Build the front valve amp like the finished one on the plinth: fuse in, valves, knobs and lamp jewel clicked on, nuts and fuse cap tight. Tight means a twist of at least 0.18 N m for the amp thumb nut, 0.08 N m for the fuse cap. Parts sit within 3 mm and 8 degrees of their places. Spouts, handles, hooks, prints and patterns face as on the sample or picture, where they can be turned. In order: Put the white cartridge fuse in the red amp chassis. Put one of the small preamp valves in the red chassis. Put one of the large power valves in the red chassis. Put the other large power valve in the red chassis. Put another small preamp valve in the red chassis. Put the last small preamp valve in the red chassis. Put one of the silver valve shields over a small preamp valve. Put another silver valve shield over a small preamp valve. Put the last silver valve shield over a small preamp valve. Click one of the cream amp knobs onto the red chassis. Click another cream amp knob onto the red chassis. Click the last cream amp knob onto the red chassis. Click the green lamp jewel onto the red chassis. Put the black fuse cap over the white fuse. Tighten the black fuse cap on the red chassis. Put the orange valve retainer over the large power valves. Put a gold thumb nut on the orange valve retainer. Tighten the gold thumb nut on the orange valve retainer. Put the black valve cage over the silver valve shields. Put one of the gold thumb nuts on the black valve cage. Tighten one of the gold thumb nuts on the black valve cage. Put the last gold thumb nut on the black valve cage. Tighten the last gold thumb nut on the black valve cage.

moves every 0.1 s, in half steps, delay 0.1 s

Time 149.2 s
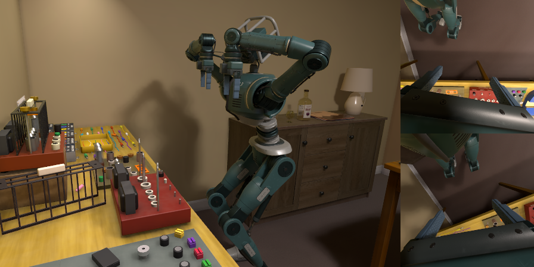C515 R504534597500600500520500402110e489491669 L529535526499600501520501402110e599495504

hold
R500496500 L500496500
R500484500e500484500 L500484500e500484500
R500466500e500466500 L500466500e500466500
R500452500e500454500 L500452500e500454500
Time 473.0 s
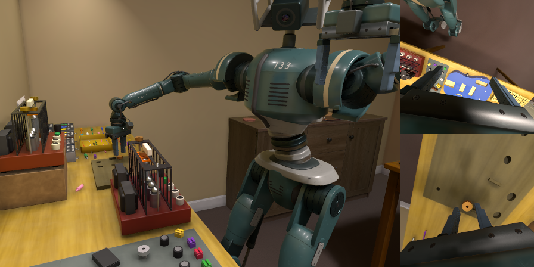C515 R411605551500600501454501411035e476527578 L568511379499600500556501417110e641472385

R500526500499510498500e492500492
R500522500e494502493
R499512498
hold
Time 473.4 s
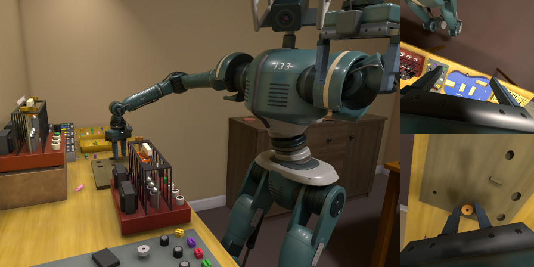C515 R411609551500600500450501414035e475528577 L568511379499600500556501417110e641472385

hold
R500498500501500502465
hold
R501500502
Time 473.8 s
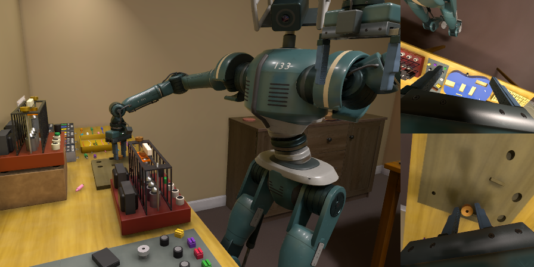C515 R411609550500600501450500414026e475527577 L568511379499600500556501417110e641472385

hold
R500498500
R500480500
R501456496
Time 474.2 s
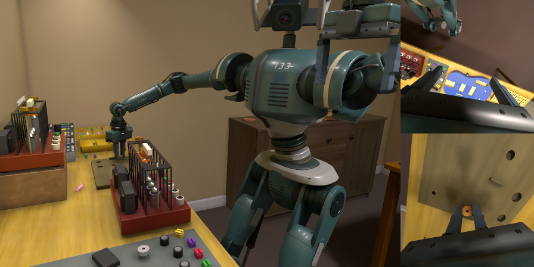C515 R411609551500600501450501414024e475527577 L568511379499600500556501417110e641472385

R506428484
R514410469
R522408452499498498500
R529414440499496498500
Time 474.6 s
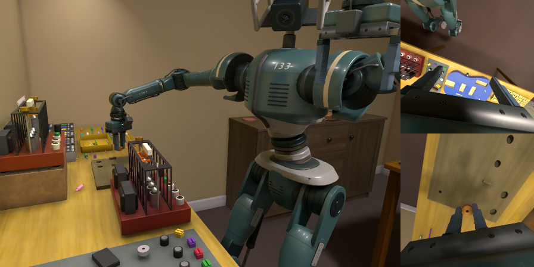C515 R413594546499600501450500414024e478522580 L568511379499600500556501417110e641472385

R532422429500496500500
R537430423500496500500
R539438418499496498500
R540444414499496498500
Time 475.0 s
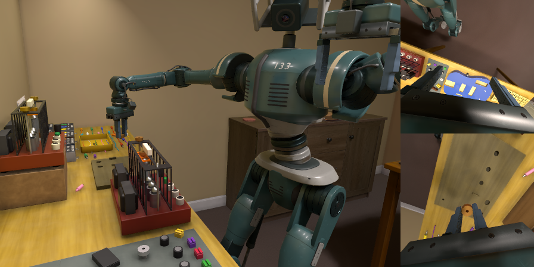C515 R420578531499600501452500412024e476521579 L568511379499600500556501417110e641472385

R542450411500496500500
R543452409500494500500
R543456409
R543460409499496498500e461504449
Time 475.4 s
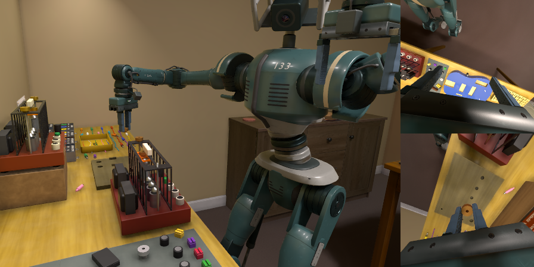C515 R429567512500600501455501411024e470524571 L568511379499600500556501417110e641472385

R542464407499494498500
R544466407500494500500
R546470404500496500500
R546472404500496500500e462490425
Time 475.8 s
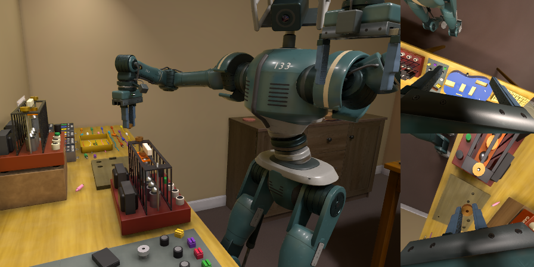C515 R438560493500600501458501409024e461525558 L568511379499600500556501417110e641472385

R548476403500494500500e466472422
R547478402498494501500e470460421
R547482400498496499500e475466418 Le501502502
R547484402499496498500e478468413
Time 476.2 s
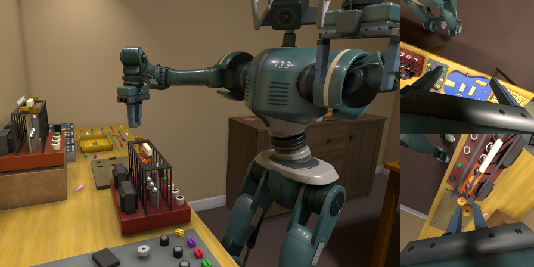C515 R448555472500600501462501408024e455518541 L568511379499600500556501417110e641472385

R547486402500494500500e486466406
R547490402500494500500e492472405
R547494402498496501500e498490403
R547498402498496501500e505496399
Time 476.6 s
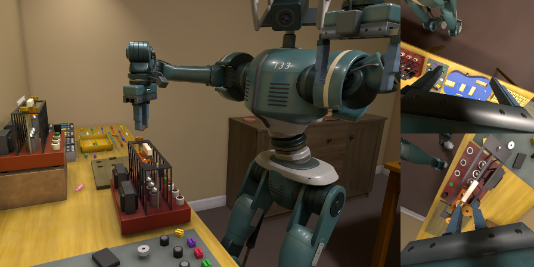C515 R458552451500600501465501406024e453513521 L568511379499600500556501417110e641472385

R548508403500494500500e511496406
R546516406500494500500e517498406
R539524418e519506420
R531532433498498499500e518516437
